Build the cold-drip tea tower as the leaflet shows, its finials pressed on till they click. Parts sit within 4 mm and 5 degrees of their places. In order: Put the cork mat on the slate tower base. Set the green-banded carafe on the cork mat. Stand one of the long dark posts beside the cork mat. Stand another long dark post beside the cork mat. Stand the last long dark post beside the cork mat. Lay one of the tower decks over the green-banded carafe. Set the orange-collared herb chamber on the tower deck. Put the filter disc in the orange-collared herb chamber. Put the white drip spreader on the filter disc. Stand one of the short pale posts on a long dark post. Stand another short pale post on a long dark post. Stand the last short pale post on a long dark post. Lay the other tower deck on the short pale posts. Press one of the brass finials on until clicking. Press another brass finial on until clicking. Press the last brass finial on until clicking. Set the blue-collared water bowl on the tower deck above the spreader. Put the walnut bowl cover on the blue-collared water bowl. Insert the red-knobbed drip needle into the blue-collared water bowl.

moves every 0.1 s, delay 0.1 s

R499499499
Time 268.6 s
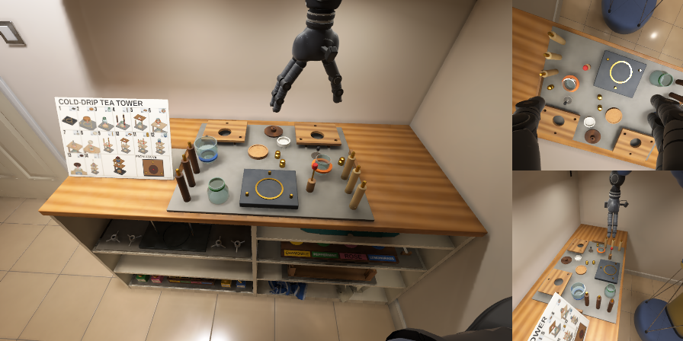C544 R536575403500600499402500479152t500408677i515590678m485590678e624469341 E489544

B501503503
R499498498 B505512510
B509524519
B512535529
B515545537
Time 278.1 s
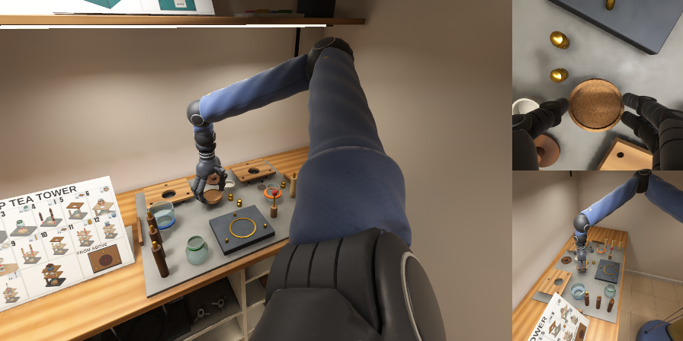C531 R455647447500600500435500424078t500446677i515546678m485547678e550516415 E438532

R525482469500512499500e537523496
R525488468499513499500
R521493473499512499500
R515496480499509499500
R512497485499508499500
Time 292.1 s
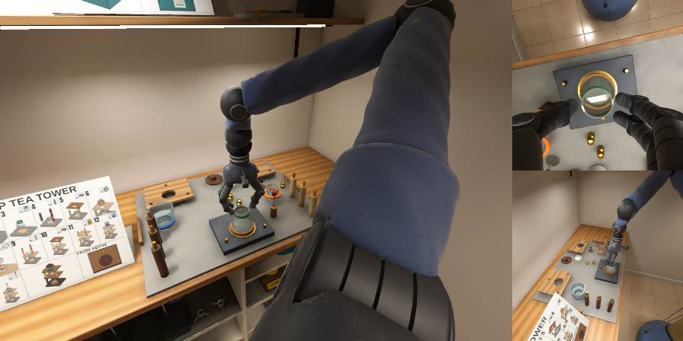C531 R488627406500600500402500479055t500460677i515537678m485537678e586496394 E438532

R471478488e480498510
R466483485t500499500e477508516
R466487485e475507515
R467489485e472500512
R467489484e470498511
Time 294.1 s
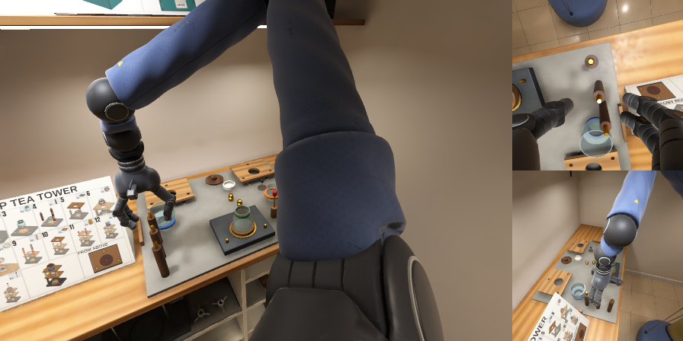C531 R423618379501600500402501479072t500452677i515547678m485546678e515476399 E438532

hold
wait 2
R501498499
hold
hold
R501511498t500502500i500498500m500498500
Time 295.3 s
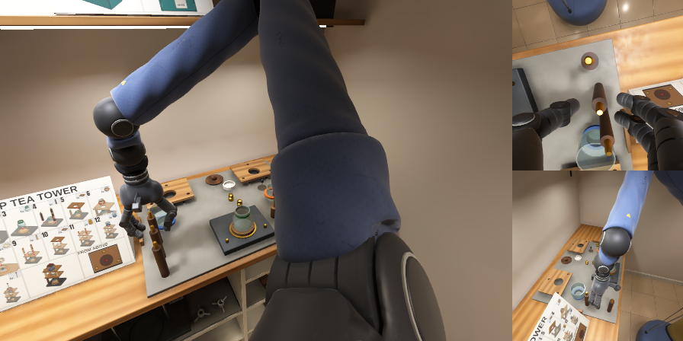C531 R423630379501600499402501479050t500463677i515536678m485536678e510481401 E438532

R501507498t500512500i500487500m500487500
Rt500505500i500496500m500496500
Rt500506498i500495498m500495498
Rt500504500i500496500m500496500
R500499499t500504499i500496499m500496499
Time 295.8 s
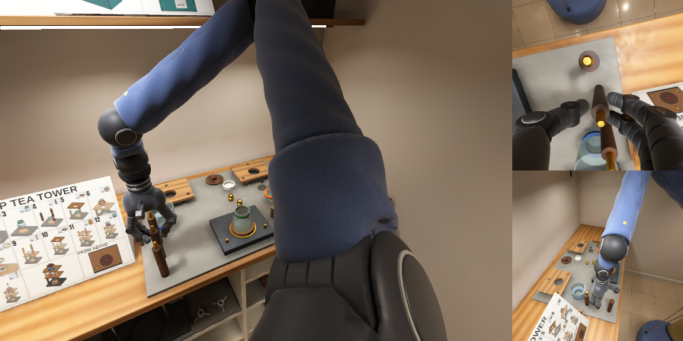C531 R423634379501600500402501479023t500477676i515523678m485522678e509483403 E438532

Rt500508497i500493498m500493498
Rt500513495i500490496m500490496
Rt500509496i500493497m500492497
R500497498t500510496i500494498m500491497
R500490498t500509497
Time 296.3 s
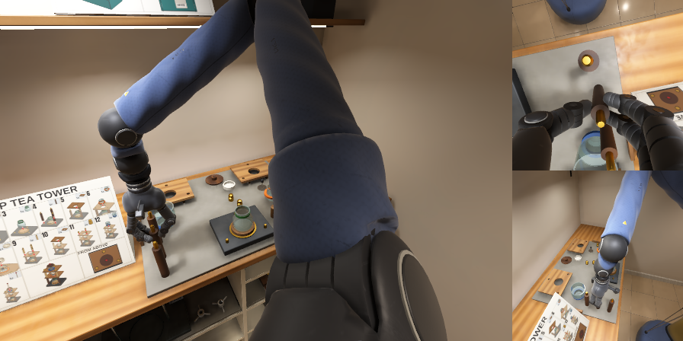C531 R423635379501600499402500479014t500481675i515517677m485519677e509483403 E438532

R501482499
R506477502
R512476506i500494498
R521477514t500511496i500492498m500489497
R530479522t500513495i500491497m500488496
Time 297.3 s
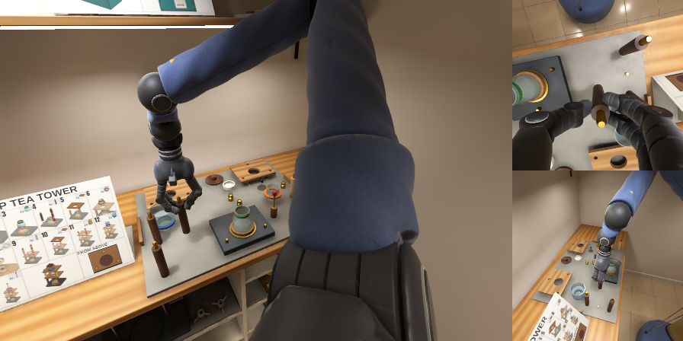C531 R444618395500600499402500479013t500482675i515517677m485519678e543484403 E438532

R542493530e545519498
R541495528e541519497
R539497527e534510493
R537499527e525493487
R537501526e522493487
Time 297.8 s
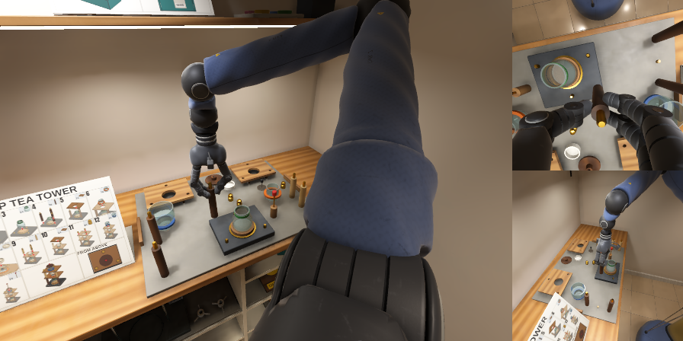C531 R466615411499600498402499479013t500482675i515517677m485519678e569493401 E438532

R532505522
R525510517
R516512511t500513495i500491497m500487495
R507511503t500511496i500493498m500488496
R501507499501500499500t500509496i500494498m500490496
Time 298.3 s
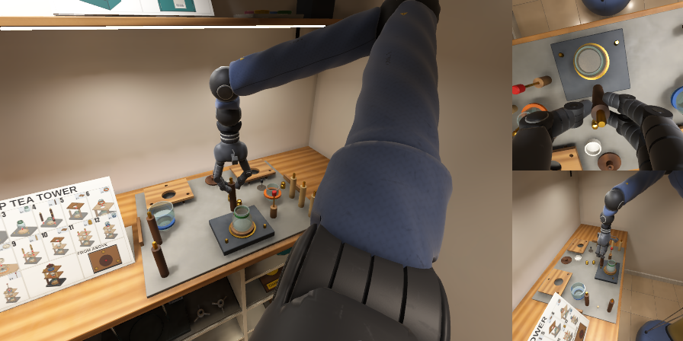C531 R480620423500600499402500479013t500482675i515517677m485519678e579494397 E438532

Rt500509497m500490497
hold
hold
R501498499
R501499499
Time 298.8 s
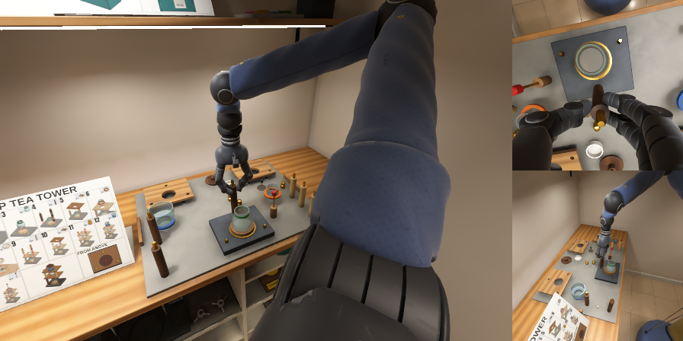C531 R481622423501600500402501479014t500481676i515517677m485519678e578495398 E438532

R500500499i500495499m500491497
R500502499t500509497
R500503499501500501500
R500504499t500508497
R500504498500500501500i500496498
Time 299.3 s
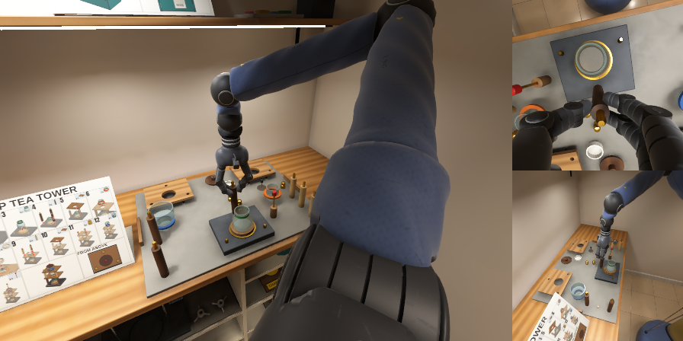C531 R481623423500600500402500479014t500481676i515517678m485519678e579496398 E438532

R501504498t500507497m500492497
R501504499
R500504499
R500504498t500508497
R500503498t500509497i500495499m500491497
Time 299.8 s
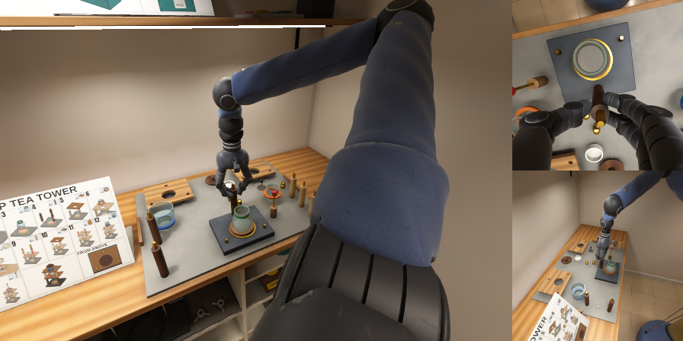C531 R481627423499600500402499479014t500481676i515517677m485519678e579498399 E438532

R501502498
hold
R500499499t500509496i500495498m500490496
Rt500510496
Ri500494498
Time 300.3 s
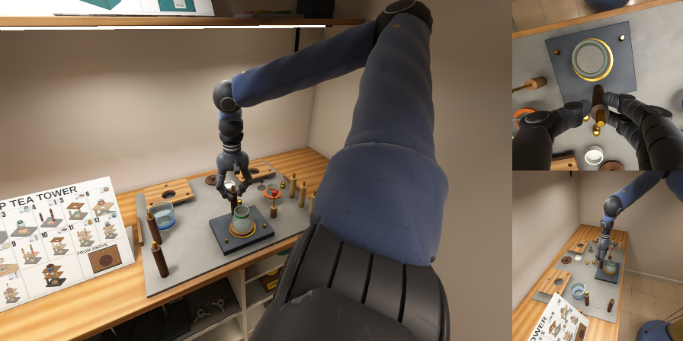C531 R481628423499600500402499479014t500481676i515517677m485518678e579499399 E438532

Rt500511496m500489496
Rt500514494i500492497m500487495
Rt500512495i500493497m500489496
Rt500505498i500497499m500495498
R501498498t500499500i500501500m500501500
R501497498t500498500i500502500m500502500
R500496499t500497500i500503500m500503500
R500489499t500496500i500504500m500504500
R500480498t500488500i500512500m500511500
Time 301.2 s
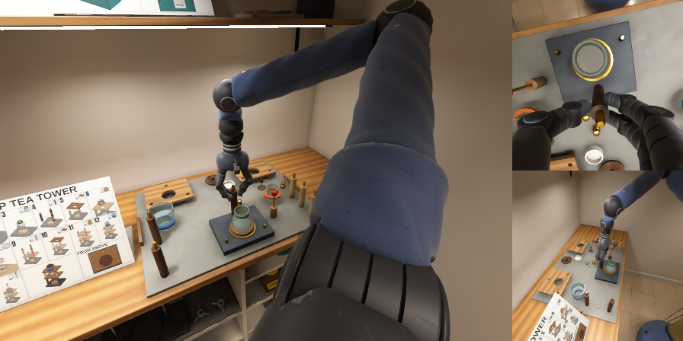C531 R481628423499600500402499479018t500479676i515519677m485521678e579499399 E438532

R500471498t500481501i500519501m500518500
R500466498t500479501i500522501m500520500
R496469493m500515500e499483491
R490475486i500509500
R481482477i500504500
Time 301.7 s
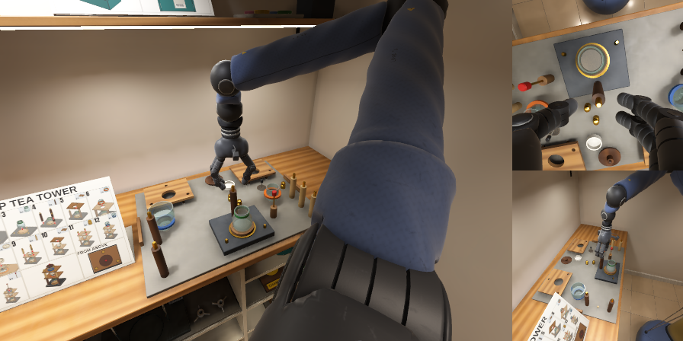C531 R480614422499600500402499479062t500457677i515541678m485541678e580490394 E438532

R473486468
R468491462
R466493459
R466495458
R466497458
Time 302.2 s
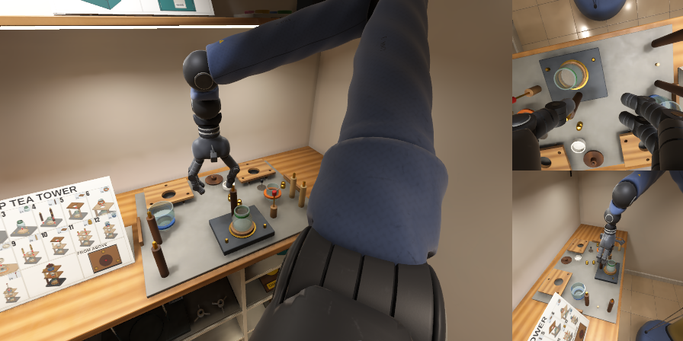C531 R466607405500600500402500479067t500454677i515544678m485544678e568484396 E438532

R466499459
R466500459499500500500
R465502458
R465504459
R467506460
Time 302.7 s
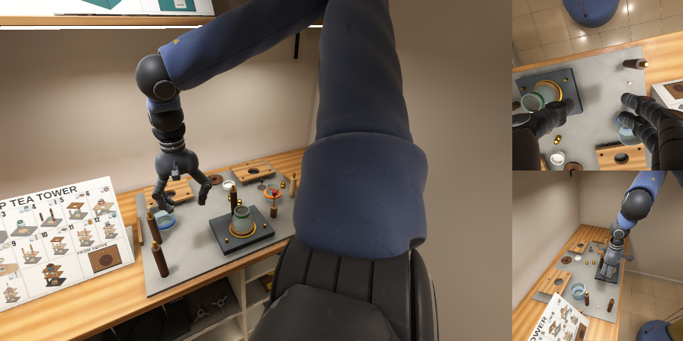C531 R447608383501600501402502479068t500454677i515544678m485545678e544474396 E438532

R469508462
R474511469
R480513476
R488514485
R495513493
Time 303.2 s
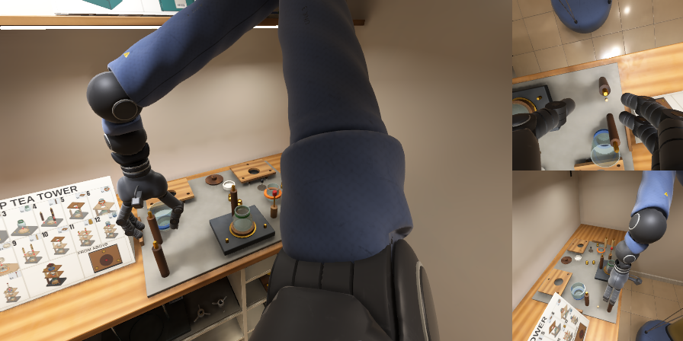C531 R432614365501600501402502479068t500454677i515544678m485545678e520469394 E438532

R500508498
R501502499
hold
hold
R500511499t500503500i500497500m500498500
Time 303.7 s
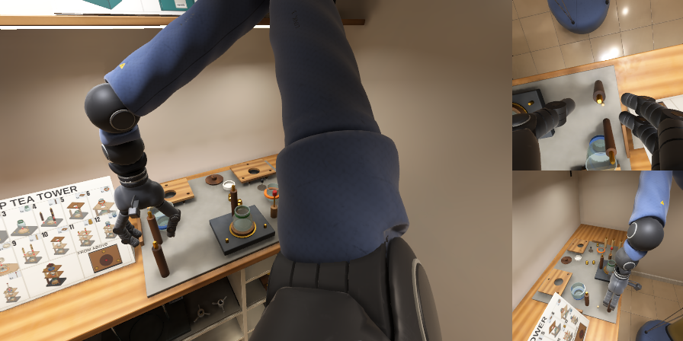C531 R431618364501600500402501479068t500454677i515544678m485545678e516470395 E438532

R500523499t500511500i500489500m500489500
R500528499t500512500i500488500m500488500
R499527499t500512500i500488500m500488500
R500522498t500513500i500487500m500488500
R501515498t500513500i500487500m500488500
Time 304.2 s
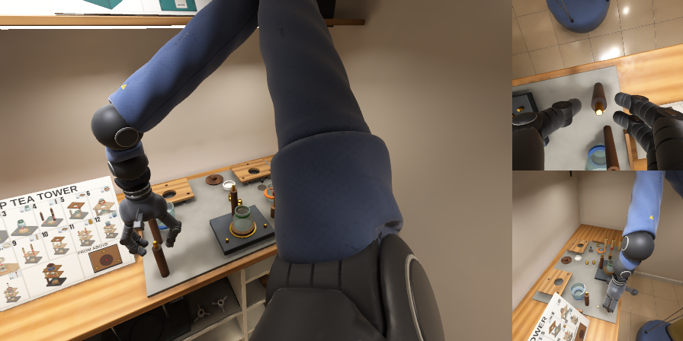C531 R431630364501600500402501479045t500466677i515533678m485534678e510476398 E438532

R501507498t500512500i500487500m500488500
Rt500506500i500494500m500494500
R500498499t500504500i500495500m500495500
Rt500504499i500497499
Rt500510496i500493497m500493498
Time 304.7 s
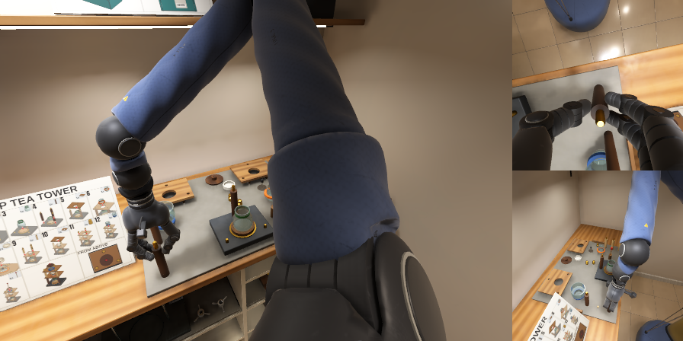C531 R431634364501600500402500479018t500479677i515520679m485521678e507478400 E438532

Rt500515494i500489496m500490496
Rt500512495i500491497m500491496
Rm500491497
R500497498t500510496i500493498
R500490498
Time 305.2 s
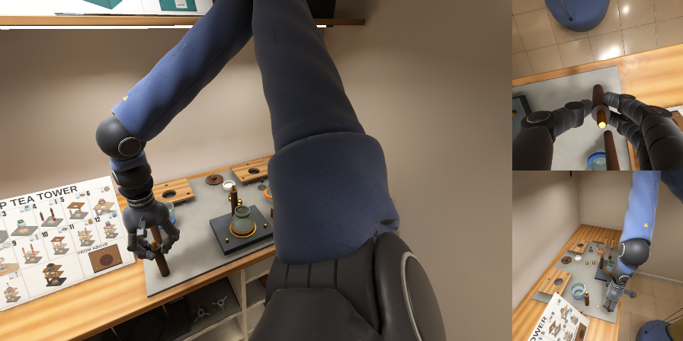C531 R431634364500600500402500479013t500482676i515517677m485520678e507478400 E438532

R502482499
R509476498t500509497i500494498
R517474499m500492497
R530474501
R541476503
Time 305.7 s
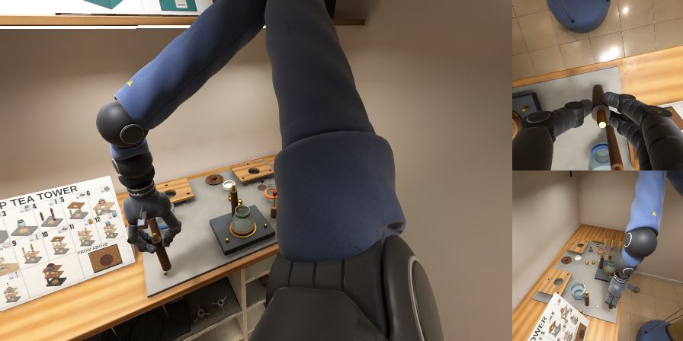C531 R435625364500600500402500479014t500482676i515517678m485520678e517474398 E438532

R545479505t500508497
R543481507i500495499
R539484508m500493498
R535487509
R533488510t500507497i500495498
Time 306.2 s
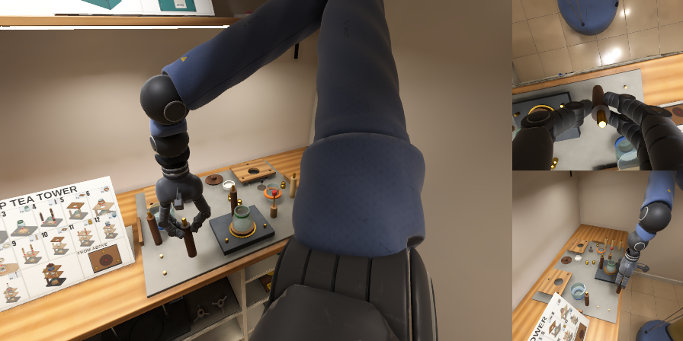C531 R456614368499600499402499479014t500482676i515517678m485520678e549477398 E438532

R531489511e545524501
R528491510t500506498m500493498e541529503
R526492510i500496499
R525492511t500508497e531508491
R526492512t500508497e528490480
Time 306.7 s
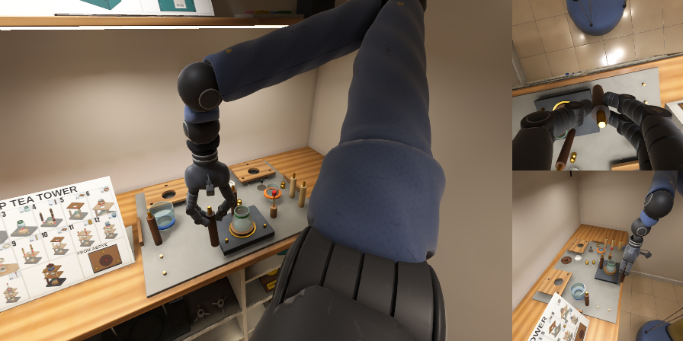C531 R472609374499600499402499479014t500482676i515517678m485520678e573490397 E438532

R527492514t500507497e527478472
R528492515e525472467
R531493520t500506498e523467463
R536494526e527476464
R539496532t500507498e531491470
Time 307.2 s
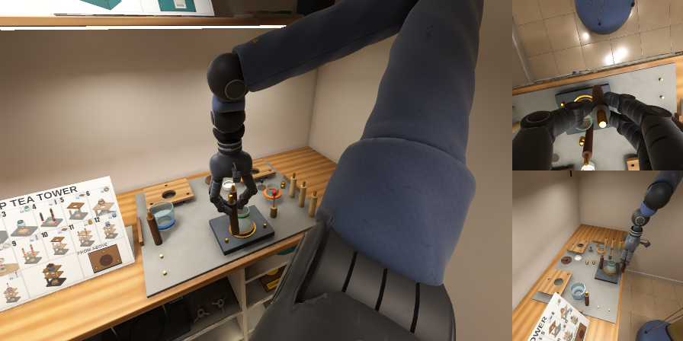C531 R487606383500600499402500479014t500482676i515517678m485520678e588478382 E438532

R540500535
R536506536
R530515533t500506498m500495498
R522522527501500498500t500505498i500497499
R513526518
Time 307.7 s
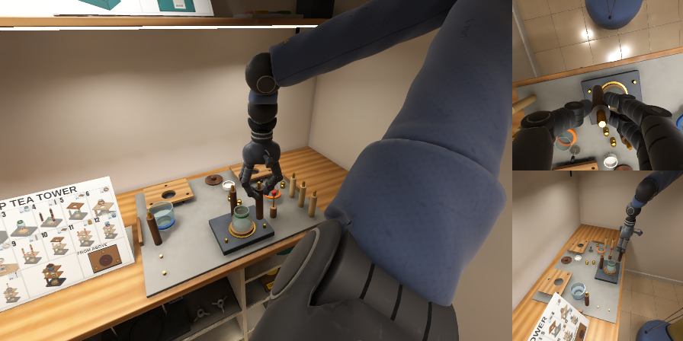C531 R506609402499600499402499479014t500482677i515517678m485520678e601477371 E438532

R506525509
R502520503
R500512499
R500504498t500506498m500494498
hold
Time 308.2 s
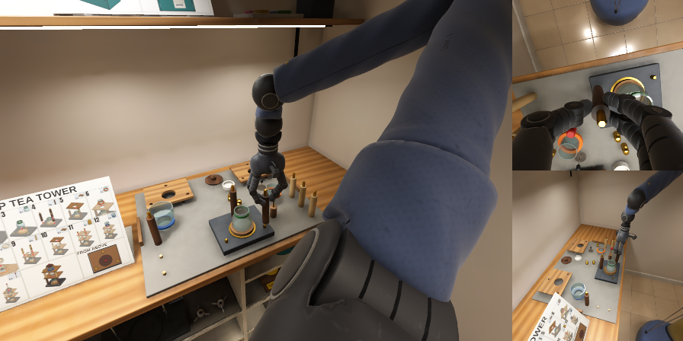C531 R510621408501600499402501479014t500482677i515517678m485520678e600482376 E438532

hold
hold
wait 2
R499498499
hold
hold
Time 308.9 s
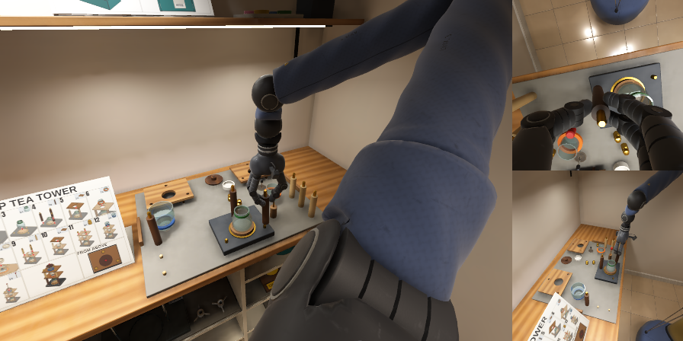C531 R510621408501600500402501479014t500482677i515517678m485520678e600483377 E438532

hold
R501499499
R501500499500500501500
R501502499499500502500
R501503499
R500504498499500501500
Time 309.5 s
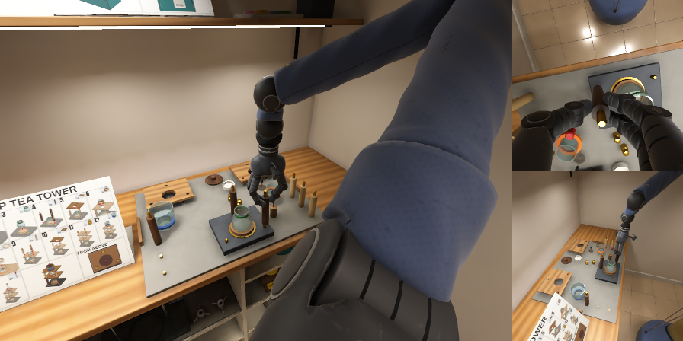C531 R510623408500600499402499479014t500482677i515517678m485520678e601483377 E438532

R500504498499500501500
R500504499500500501500
R500504499
R500504498
R500504498
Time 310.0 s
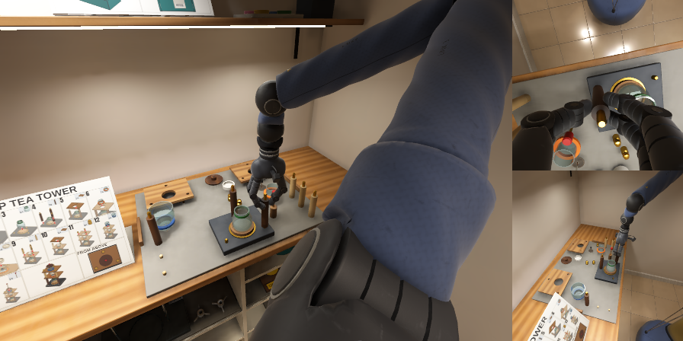C531 R510626408498600498402498479014t500482677i515517678m485520678e601485378 E438532

R501503498
R501502499
R500501499
R500501499
hold
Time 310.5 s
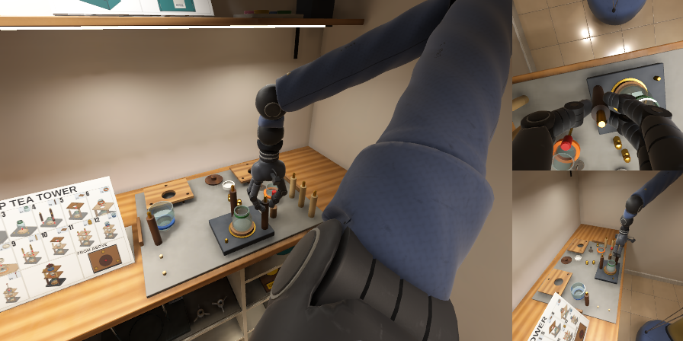C531 R510628408498600498402498479014t500482677i515517678m485520678e601486379 E438532

R500498499
hold
R500499498
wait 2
R500499499
hold
R500498499t500503499i500499499m500497499
Rt500499500i500501500m500501500
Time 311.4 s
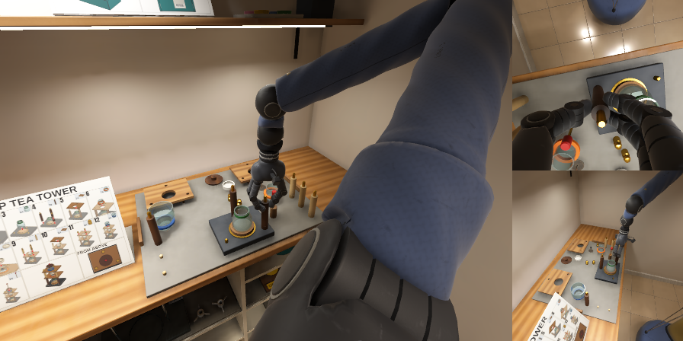C531 R510628408498600498402498479014t500482677i515517678m485520678e601487379 E438532

R500497498t500498500i500502500m500502500
R500496498t500497500i500503500m500503500
R500491498t500496500i500504500m500504500
R500483499t500491500i500509500m500508500
R500474499t500484500i500516500m500516500
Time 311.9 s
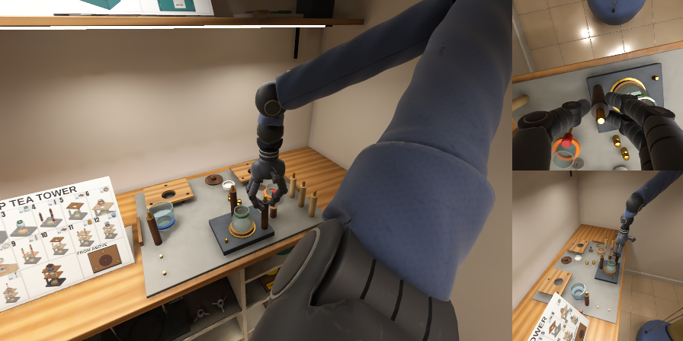C531 R510625408498600498402498479022t500477677i515521678m485524678e601486378 E438532

R500468498t500478500i500523500m500522500
R496469497i500518500m500516500
R489475497m500508500
R477482497
R464487495
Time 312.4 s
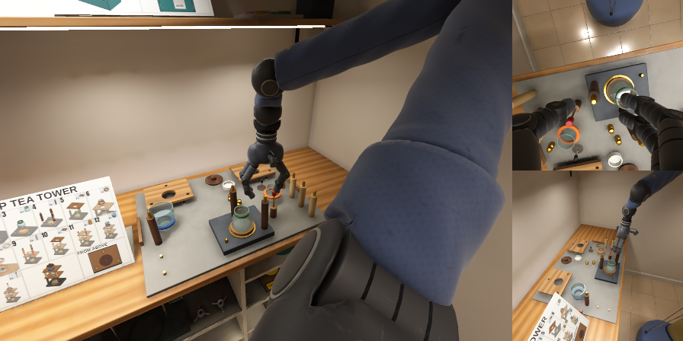C531 R507611408498600498402498479067t500455677i515544678m485544678e602479373 E438532

R455490493
R452493492e466507529
R454495492500500500500e468514531
R458496493e472517529
R462497494e471510522
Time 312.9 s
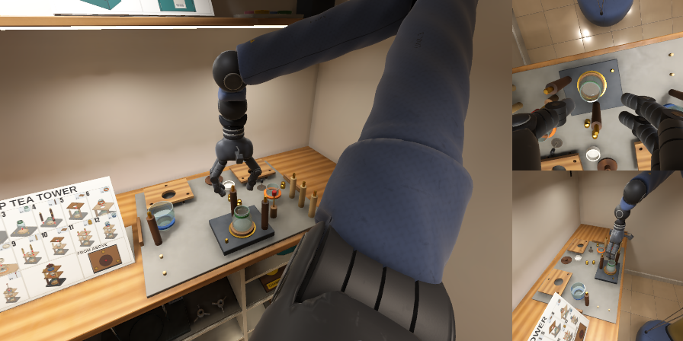C531 R483607404499600498402499479068t500454677i515544678m485544678e587483386 E438532

R464497494e468502517
R464497493501500500500
R464498493
R462499493e460484504
R460499494e456482502
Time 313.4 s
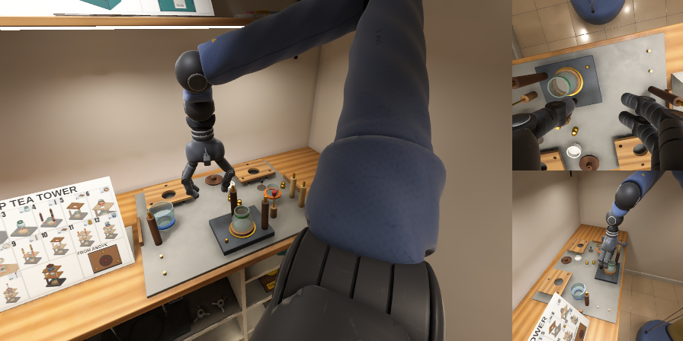C531 R462607401500600499402500479068t500454677i515544678m485544678e566481395 E438532

R456500494
R453501493
R451502493500500501500
R450503492
R452505493
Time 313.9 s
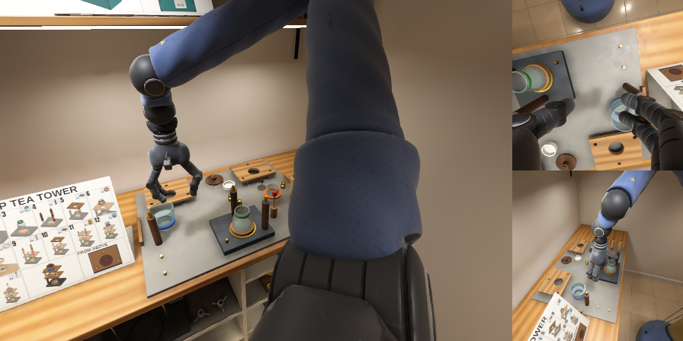C531 R437609398501600499402501479068t500454677i515544678m485544678e538472396 E438532

R454506494501500501500
R461508495
R470511495e471517510
R481512497e485524515
R492512500e493519511
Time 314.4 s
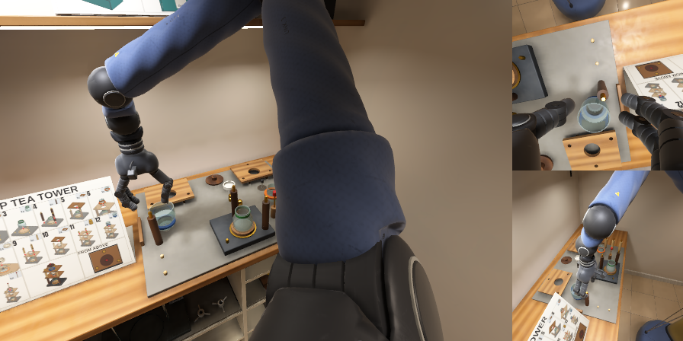C531 R416615395501600500402501478068t500454677i515545678m485544678e513473397 E438532

R499508499
hold
hold
hold
R500499499
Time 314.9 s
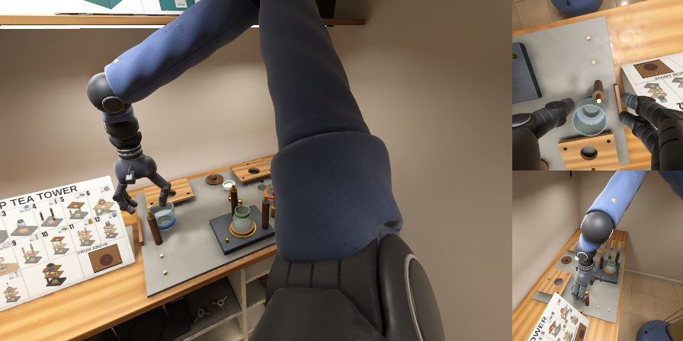C531 R414618395500600500402500479068t500454677i515545678m485544678e511477399 E438532

hold
hold
R502498499
hold
hold
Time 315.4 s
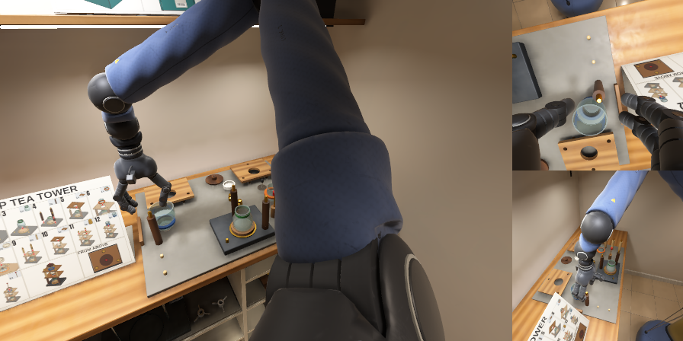C531 R415618395500600500402500479068t500454677i515545678m485544678e511477399 E438532

hold
R500512498t500505500i500495500m500495500
R500524498t500512500i500488500m500488500
R500528499t500512500i500488500m500488500
R500526499t500512500i500488500m500488500
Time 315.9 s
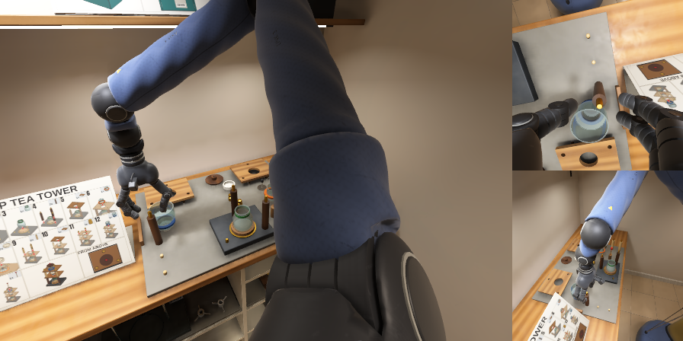C531 R415625395501600500402501479054t500461677i515538678m485538678e509479400 E438532

R500521498500500500500t500513500i500488500m500487500
R501516498t500513500i500488500m500487500
R501507498t500511500i500488500m500488500
R501501498t500505499i500496499m500496499
Rt500503500i500497500m500497500
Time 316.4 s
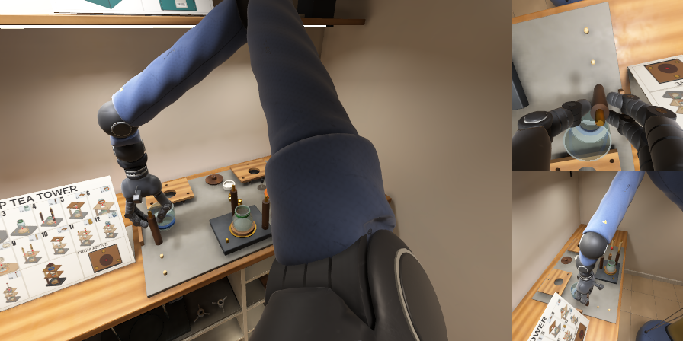C531 R415634394501600500402501479019t500479677i515521678m485520678e505484403 E438532

Rt500505498i500497499m500496499
Rt500510496i500492497m500491497
Rt500512495i500491497m500489496
hold
hold
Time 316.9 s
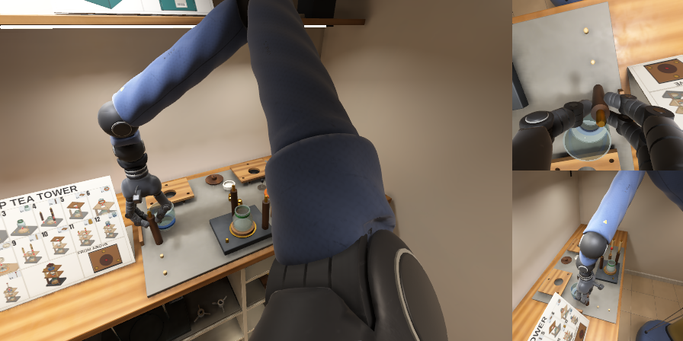C531 R415634394501600500402501479014t500481676i515518677m485519678e505484403 E438532

Rt500511496
Rm500491497
Rt500510496
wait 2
R500489498
R501481498
R507476498
R515474497
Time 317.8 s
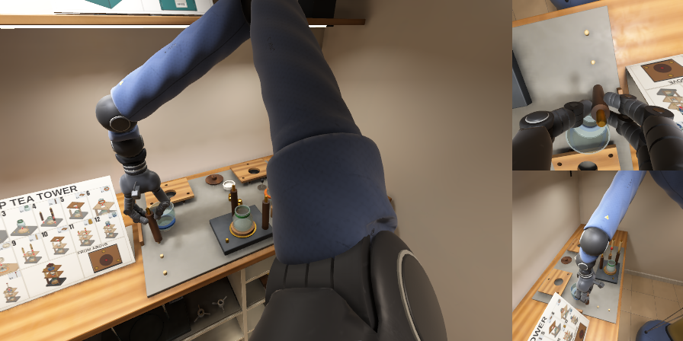C531 R415629394501600500402500478014t500482676i515518677m485519678e507482402 E438532

R527475497t500512495i500492497m500489496
R538478496t500514495i500490497m500488496
R547482496m500487495
R550486495
R550489495
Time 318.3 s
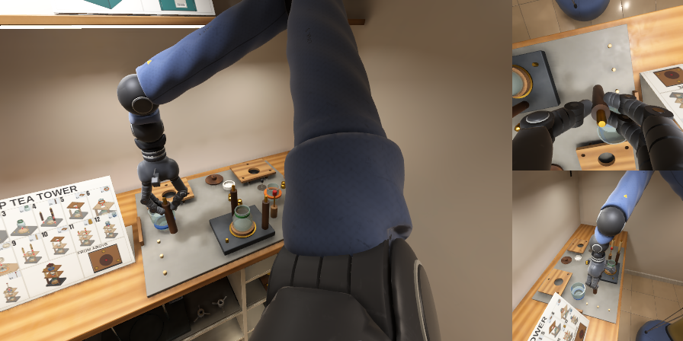C531 R434618393500600500402500479013t500482676i515518677m485519678e528479401 E438532

R549491495t500512495i500492497m500489496
R547493495t500511495
R544495495i500493497
R541497496t500510496m500490496
R538499496t500511496m500489496
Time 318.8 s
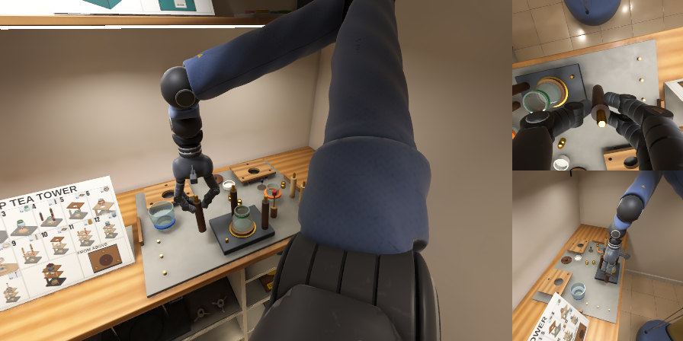C531 R459615391499600499402499479014t500482676i515518677m485519678e557486401 E438532

R535501496t500512495i500491497m500488496e534513495
R531505496t500513495e524497489
R527509496e519497490
R519512497e514506497
R510513499t500512495i500492497
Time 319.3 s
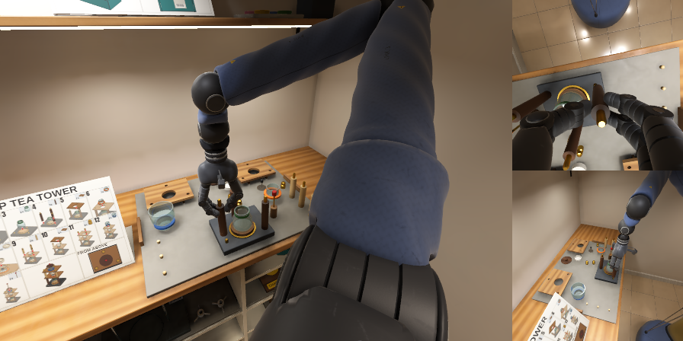C531 R475618390500600500402500479014t500482676i515518677m485518678e575491397 E438532

R503508500t500508497i500495498m500492497
R500502499
hold
Rm500491497
R501498498
